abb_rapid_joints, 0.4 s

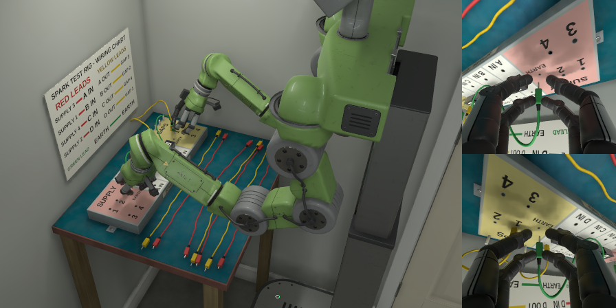R joints 8 -21 69 71 58 -115 -86, 560 -177 93, 43 28 -86, -54 84 1, 18, tips 18 -17 146, 18 17 146, -18 11 144, -18 -11 144. L joints 0 -22 72 68 53 -114 -81, 559 131 94, 41 -26 -87, 54 84 0, 19, tips 18 17 146, 18 -17 146, -18 -12 145, -18 11 144. Torso joints 702. Base. Camera -69 1014 1092, 27 -72 -64, -93 -36 2
T_ROB_R: MoveAbsJ [7.7,-20.8,68.7,70.9,58.2,-115.5,-86.3], vmax, fine, tool0;
T_ROB_R: g_MoveTo 18.4;
T_ROB_R: Set_thumb [18.4,-17.1,146.4];
T_ROB_R: Set_index [18.4,17.3,146.4];
T_ROB_R: Set_middle [-18.4,11.4,144.5];
T_ROB_R: Set_ring [-18.4,-11.5,144.1];
T_ROB_L: MoveAbsJ [0.0,-22.3,72.3,68.3,52.8,-113.9,-80.8], vmax, fine, tool0;
T_ROB_L: g_MoveTo 18.8;
T_ROB_L: Set_thumb [18.4,17.4,146.5];
T_ROB_L: Set_index [18.4,-17.4,146.3];
T_ROB_L: Set_middle [-18.4,-11.7,145.0];
T_ROB_L: Set_ring [-18.4,11.1,143.7];
Set_torso [701.6];
Set_base [0.0,0.0,0.0];

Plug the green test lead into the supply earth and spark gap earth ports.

T_ROB_R: MoveAbsJ [7.5,-21.0,66.3,71.9,56.0,-111.6,-88.5], vmax, fine, tool0;
T_ROB_R: g_MoveTo 18.7;
T_ROB_R: Set_thumb [18.4,-17.2,146.4];
T_ROB_R: Set_index [18.4,18.0,146.2];
T_ROB_R: Set_middle [-18.4,-3.2,137.7];
T_ROB_R: Set_ring [-18.4,3.0,137.5];
T_ROB_L: MoveAbsJ [-0.3,-22.7,70.0,69.5,50.5,-109.9,-82.4], vmax, fine, tool0;
T_ROB_L: g_MoveTo 18.9;
T_ROB_L: Set_thumb [18.4,17.6,146.5];
T_ROB_L: Set_index [18.4,-17.6,146.4];
T_ROB_L: Set_middle [-18.4,3.1,138.2];
T_ROB_L: Set_ring [-18.4,-3.2,137.3];
Set_base [0.1,0.0,0.0];
